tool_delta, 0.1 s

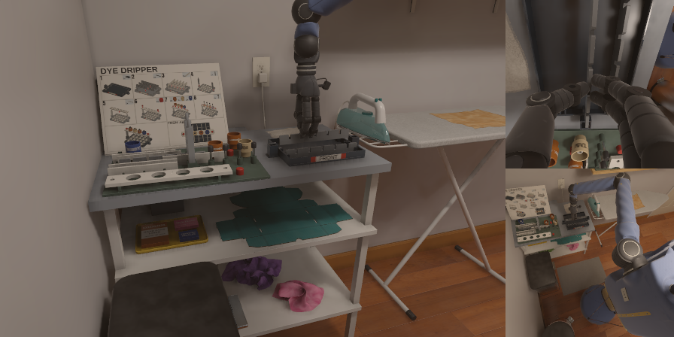R 170 324 1073, 3 100 -8, 28 -9 -96, 0, tips 0 -12 176, 15 10 178, -15 10 178. Base. Camera 402, 0 39 92, 100 0 0

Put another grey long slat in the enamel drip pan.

R500499503500500500501t500521490i500484493m500485494
